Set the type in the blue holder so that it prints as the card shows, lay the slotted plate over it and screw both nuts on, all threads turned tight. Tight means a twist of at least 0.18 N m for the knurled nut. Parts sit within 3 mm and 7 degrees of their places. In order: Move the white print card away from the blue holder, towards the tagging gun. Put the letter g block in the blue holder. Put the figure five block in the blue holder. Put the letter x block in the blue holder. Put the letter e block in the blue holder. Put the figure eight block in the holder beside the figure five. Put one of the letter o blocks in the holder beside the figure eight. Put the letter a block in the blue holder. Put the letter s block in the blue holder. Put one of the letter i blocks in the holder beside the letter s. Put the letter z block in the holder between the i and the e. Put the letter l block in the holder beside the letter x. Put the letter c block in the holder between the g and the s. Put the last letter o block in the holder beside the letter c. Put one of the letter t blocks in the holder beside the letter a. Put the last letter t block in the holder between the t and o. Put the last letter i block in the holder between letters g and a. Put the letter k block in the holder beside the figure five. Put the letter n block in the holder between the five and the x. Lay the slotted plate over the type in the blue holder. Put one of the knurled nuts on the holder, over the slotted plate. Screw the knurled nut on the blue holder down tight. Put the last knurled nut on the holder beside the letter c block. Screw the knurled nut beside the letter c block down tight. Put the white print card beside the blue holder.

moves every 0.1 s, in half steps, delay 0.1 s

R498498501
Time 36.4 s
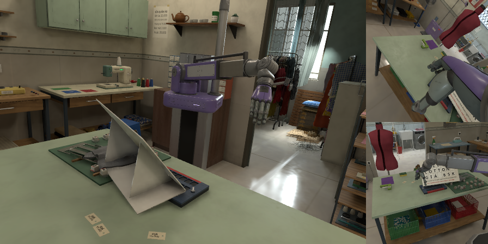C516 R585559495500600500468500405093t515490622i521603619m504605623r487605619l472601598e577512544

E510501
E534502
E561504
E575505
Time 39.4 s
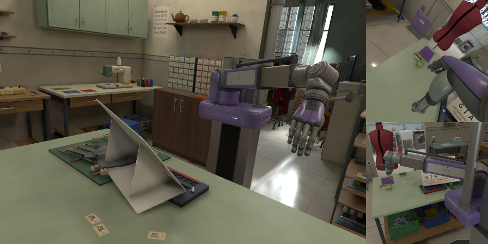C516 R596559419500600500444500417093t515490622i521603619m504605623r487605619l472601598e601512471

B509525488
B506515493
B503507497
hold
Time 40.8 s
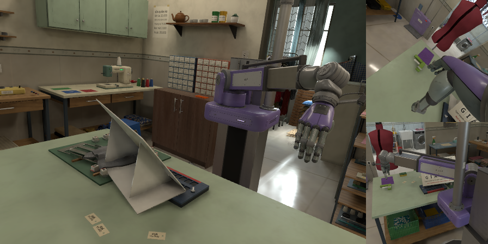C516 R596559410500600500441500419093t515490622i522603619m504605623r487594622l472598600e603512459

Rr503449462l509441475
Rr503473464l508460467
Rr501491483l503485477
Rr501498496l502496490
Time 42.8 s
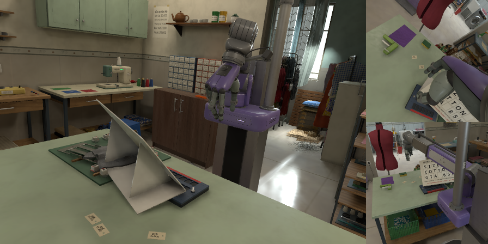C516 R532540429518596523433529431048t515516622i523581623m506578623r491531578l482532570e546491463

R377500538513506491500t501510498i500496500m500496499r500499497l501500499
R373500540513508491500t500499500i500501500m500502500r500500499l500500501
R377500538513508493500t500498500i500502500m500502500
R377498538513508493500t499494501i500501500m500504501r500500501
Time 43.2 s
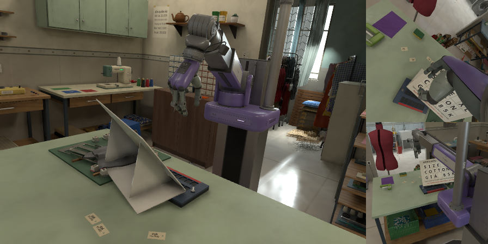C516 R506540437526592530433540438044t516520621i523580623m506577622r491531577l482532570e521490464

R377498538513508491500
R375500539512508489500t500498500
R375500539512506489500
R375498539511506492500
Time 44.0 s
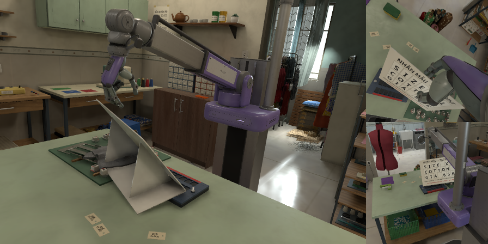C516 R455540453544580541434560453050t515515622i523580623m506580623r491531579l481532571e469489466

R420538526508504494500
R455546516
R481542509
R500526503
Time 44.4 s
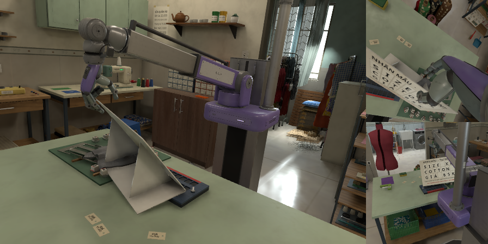C516 R441548457548576544436565458050t515515622i523580623m506580623r491531579l481532571e450495467

R502508503500502500500
R501498502
hold
hold
hold
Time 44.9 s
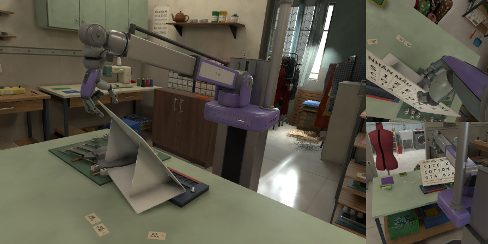C516 R441550457549576543436565459050t515515622i523580623m506580623r491531579l481532571e449499467

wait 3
R501496504
hold
R502496503
R502496503
hold
hold
R512514513
R523534525498500501500t500502500i500502500m500498500
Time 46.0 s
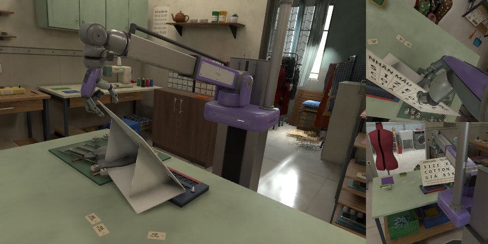C516 R441550457549576543436565459050t515515622i523580623m506580623r491531579l481532571e450498468

R532546534t500505500i500498500m500494500
R533548535498502501500t500508500i500495500
R531542532t500508500i500492500m500494500
R523532525i500493500m500495500
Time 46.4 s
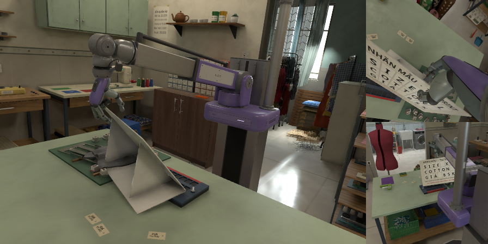C516 R446559463548577542435564458043t515519622i523579623m506575623r491531579l481532571e456506474

R513518515t500499499i500494499m500496499r500500499
Rt501511496i500489498m500491497r500499497l501500498
Rt500501500i500498500m500499500r500500499l501501500
Rt499501502i500498501m500498501
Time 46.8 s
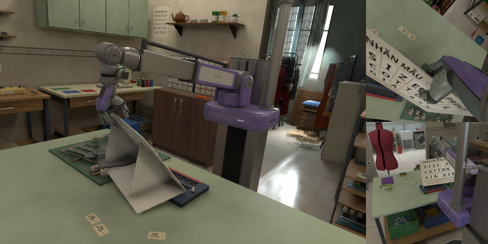C516 R450563466548577542435564459029t516525621i523569622m506569622r491531578l481532570e459510477

Rt499499502i500500501m500498501r500500501
Rt500503501i500495500
Rt500505500i500492499m500495500
Rt500505500m500496500
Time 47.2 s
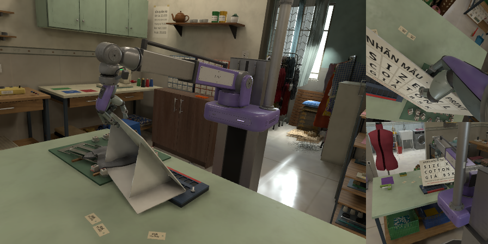C516 R450563466548577542435564459023t515527622i523566623m506565623r491531578l482533570e459510477

Rt500505500i500495499m500496500
Rt500505500i500496499m500495500
Rt500505500i500496499
Rt500505500i500499500m500496500
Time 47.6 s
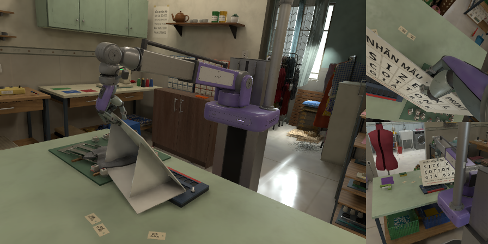C516 R450563466548577542435564459011t515534622i523558622m506560623r491531578l482533570e459510477

Rt500505500i500501500m500495500
Rt500505500i500501500
Rt500505500i500497499m500495500
Rt500500499m500500499
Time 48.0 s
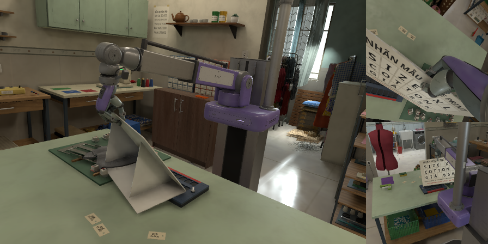C516 R450563466548577542435564459002t515539623i523557622m506555623r491531578l482533570e459510477

Ri500502500m500500499
Ri500504501
hold
Ri500502501
hold
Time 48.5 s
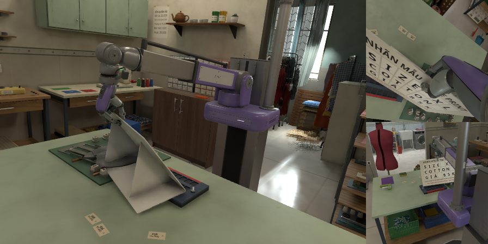C516 R450563466548577542435564459004t515538622i523560622m506555623r491531578l482533570e459510477

Ri500499500
R502498503498500501500i500497499
R507492507496500505500t500499500i500496499
R514486512495500506500
R523480518493500510500i500502500
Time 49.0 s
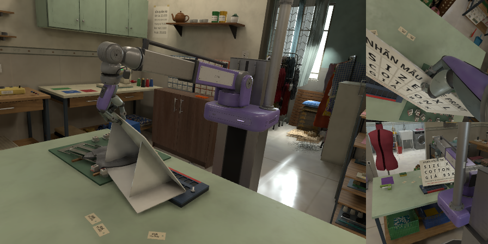C516 R450563467547578541434562457003t515538622i523557621m506556623r491531578l482533570e460510478

R530476520491498511500i500502501
R534470523489498515500i500502501
R536468526489498515500i500501501
R537468527487498517500i500499500
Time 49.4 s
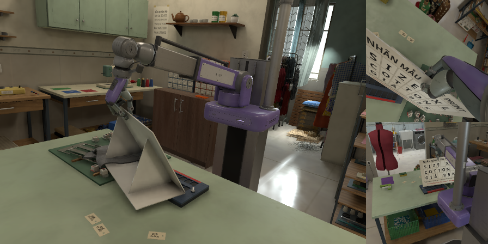C516 R456558470538585536429552453005t515538622i524559622m506556623r491531578l482533570e470506485

R537470527487498517500i500496499
R538470529487500517500
R538472529489500515500i500496499
R538472529489498515500i500497499
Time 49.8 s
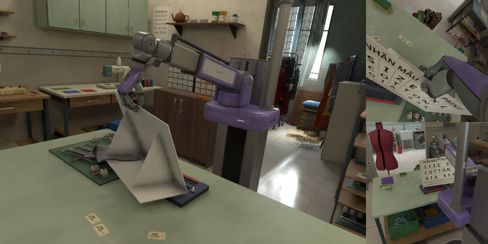C516 R463552475527592528424538448003t515538622i524556621m506556623r491531578l482533570e484502495

R537472527489498515500i500497499
R529466523491498511500t501513495i499495498m500494497r500500498l501499499
R518460514495500506500t503526487i497489496m499487493r500499496l501499496
R506456505t505532481i496485494m498484490l502499496
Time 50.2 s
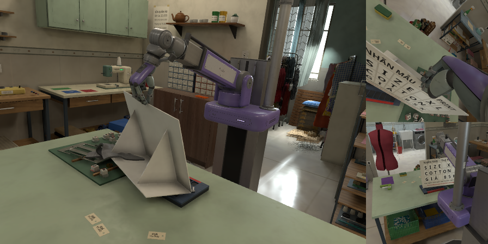C516 R470546480518596521421527445000t515542620i523552620m506552621r491531578l482532570e496498505

R501458502t505527484m498486492r500499496l502499496
R500462503t505526484i496485493m498486493r500499496l502500496
R500470503t505527484m498486493r500499496l501499496
R500482503t505528483i495485493m498486492r500499496l501499496
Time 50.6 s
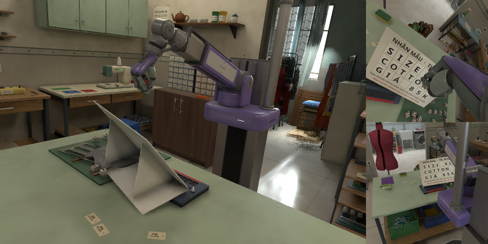C516 R470538480518596521421527445000t516547619i524551620m506549620r492530573l484531564e497491506

Rm498485492r500499496l500499496
Rt504527483i494484492r500499496
Rt504524486i495484493m499489494r500499496l500500497
Rt502516491i497489495m499494496r500500496l501500496
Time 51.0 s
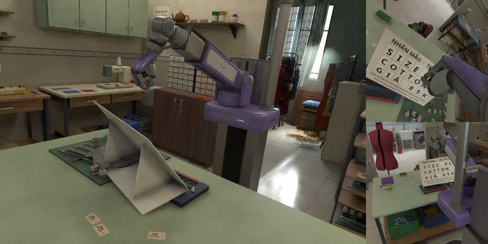C516 R470536480518596521421527445000t516548619i525552620m506546620r492528569l483530559e497490505

Rt499504498i498496498m499501500r500500496
Rt498497501i499500500m499504502r500500496l500501498
Rt497496501m498504502r500501499l500501504
Rt498498500r500501502l500501506
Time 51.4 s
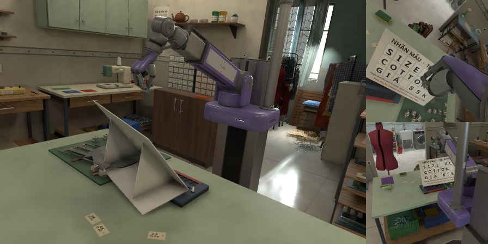C516 R470536480518596521421527445000t516547620i525554621m505548621r492528565l484530555e497490505

Rm500502501r500501503l500500507
Rm500502501r500501502l500500505
R498498501
hold
Rr499500500l500501502
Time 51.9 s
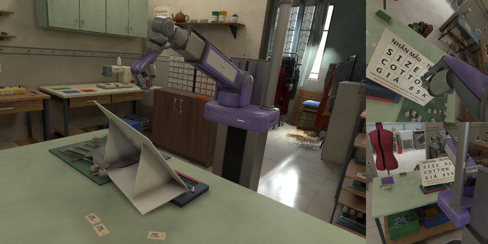C516 R470536480518596521421527445000t516546619i525554621m505548621r492530570l483531562e497490505

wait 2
Rt499497501i500501500m499503501r500500499l501500501
Rt499489503i502512503m499510504r500500503l501500502
Rt498467506i501532503m500529507r498507527l501501513
Rt498455504i499542499m499544504r496532547l495520536
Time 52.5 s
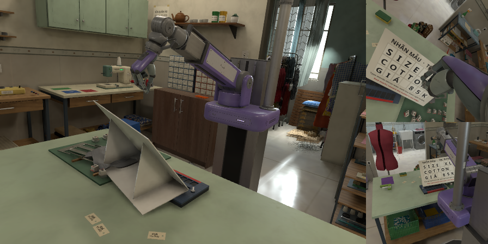C516 R470536480518596521421527445000t516543620i526557622m504551622r492530571l483531563e497490505

Rt500458500i497532497m499541499r497565544l490552539
Rt501473497i495517497m499525497r498566522l489563522
Rt500486497i497510497r500539503l492550501
Rt500494498i498506498m500508498r500517497l498525493
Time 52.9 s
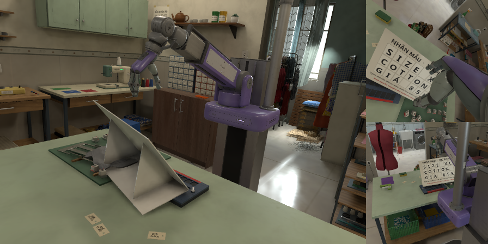C516 R470536480518596521421527445088t515495624i524598621m503598625r488587623l474576606e497490505

Rr500508498l500510495
R491500494503500498500t500503500i499495502m501500499r500501498l502496502
R473500480506498491500t500507500i499491503m501494499r500495499l501491504
R451500459511498485500t500510500i499489503m501490499r500491499
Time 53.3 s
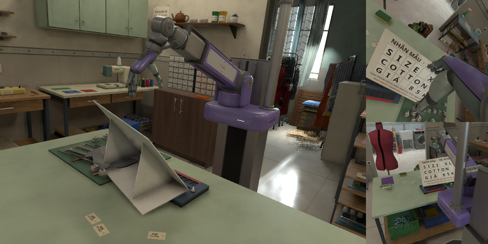C516 R470537480518596522421528445093t515490622i522603619m503605624r488604620l471600600e496490504

R431500442515498477500t500511500i500490502m500490499r500490500l500493503
R417504429519498471500t500511500i500490502m500490500r500489500l500494502
R405514421522496469500t500511500i500489501m500490500r500489500l500494502
R413530427522496472500t500510500i500494500m500490500r500489500l500493502
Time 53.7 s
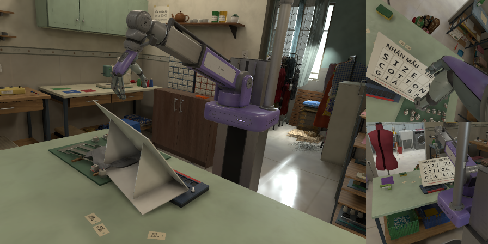C516 R457537469533589532428545448072t515503622i521589623m504592623r488591620l472589604e475487487

R429550443518498477500t500508500m500489500r500495500l500494502
R457558465511498485500t500506500i500498500m500495500r500496500l500499500
R481552484i500499500m500499500r500496500l501498500
R496534498t500504499i500492500m500498499
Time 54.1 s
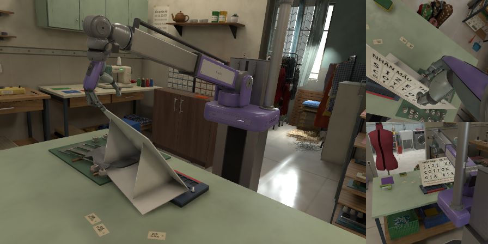C516 R442546456547576545439564454052t515514622i521582623m504580623r488582620l472582606e451495467

Rt500496500i500499500m500498500r500499500l500499500
R501502502t500499500i500498500r500499500l500499500
Rt500503500i500498500
Rt501518497i500490499m500496499
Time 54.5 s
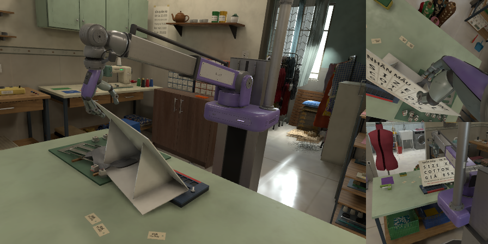C516 R442551456547576545439564454050t515514622i521579623m504579623r488579620l472581606e451499467

Rt500501500i500501500m500499500
Ri500503500
Rt499492501
Rm500501500
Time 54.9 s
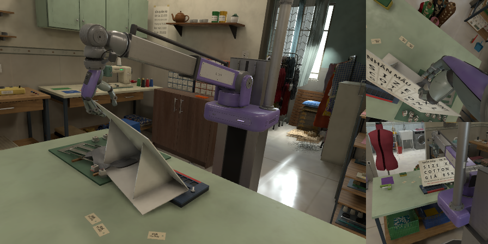C516 R442551456546577545439564454042t515520622i521576623m504577623r488578620l473580606e451499467

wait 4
R501496504
hold
hold
hold
R515516514
R526536526t500502500i500498500m500499500r500498500l500492501
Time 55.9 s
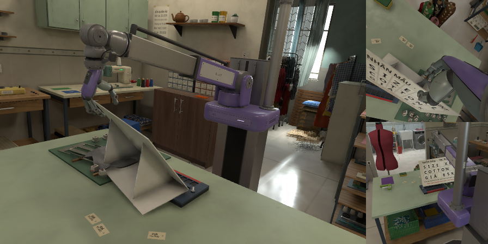C516 R442551456546577545439564454046t515517622i521578623m504578623r488578620l473580606e451499467

R535548534t500505500i500495500m500495500r500495500
R535550534r500494500l500493501
R532546531500502500500t500504500i500495500m500495500r500494500
R526536526t500504500i500495500m500495500r500496500
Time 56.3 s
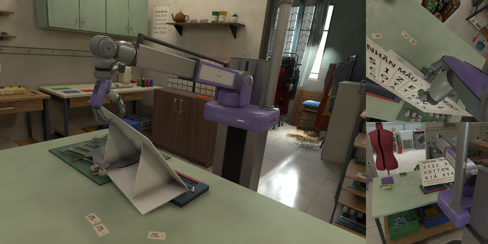C516 R448560462546577545439564454038t515521622i521574623m504574623r488574620l472572607e457507473

R516520515
Rt500501500i501500500m500501500
Rt501508498i500496499m500498499
R500498503t500501500i500499500m500499500r500498500l500497500
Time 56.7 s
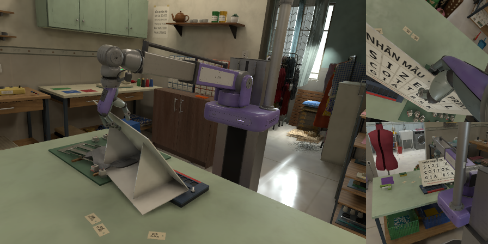C516 R451565465547577544438564454031t515524622i521569623m504570623r488570620l472571608e460512476

Rt500503500i500497500m500496500r500494500l500493500
Rt499502501m500497501
Ri500497500m500496500r500494500l500494500
Rt500503500i500497500m500495500r500494500l500496500
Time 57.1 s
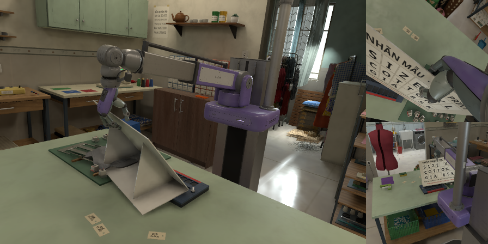C516 R451565465547576544438564454024t515528622i521567623m504567623r488565620l472566608e460512476

Rt500504500i500496500m500495500r500494500l500496500
Rt500504500i500496500m500495500r500494500l500496500
Rt500504500i500496499m500495500r500494500l500496500
Rt500504500i500496499m500495500r500494500l500496500
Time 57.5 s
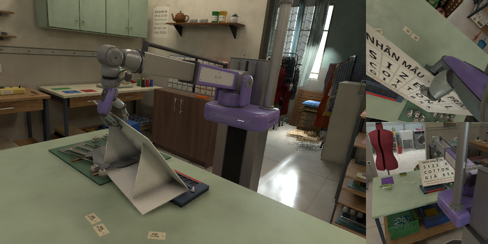C516 R451565465547576544438564454015t515532622i521563623m504561623r488558620l472560608e460512476

Rt500504500m500495500r500495499l500495499
Rt500504500i500500501m500495500
Rt500504500m500495500
Rt500501500m500496500
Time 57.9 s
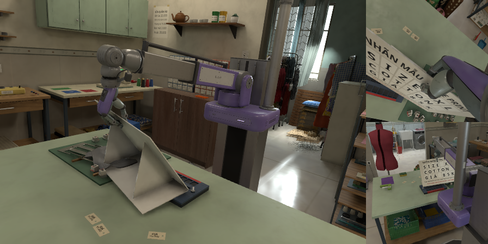C516 R451565465547576544438564454006t515536622i521559622m504555623r488553619l472555607e460512476

Rt500499500i500498500r499500500l501501500
Ri500495499m500500499
hold
Ri500495499l500501501
